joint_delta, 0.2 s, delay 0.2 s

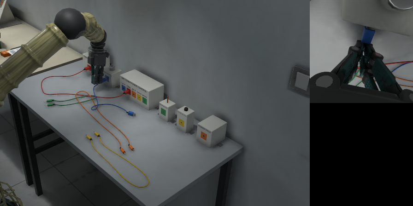R joints 125 8 44 86 -43 -71 48, 765 24 55, -16 -11 -98, 4 -99 10, 6. Torso joints 479. Base. Camera -80 -1534 1005, 53 67 -53, 79 -61 2

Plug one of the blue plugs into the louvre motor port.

R513470484501467495524498 T499 B500500500
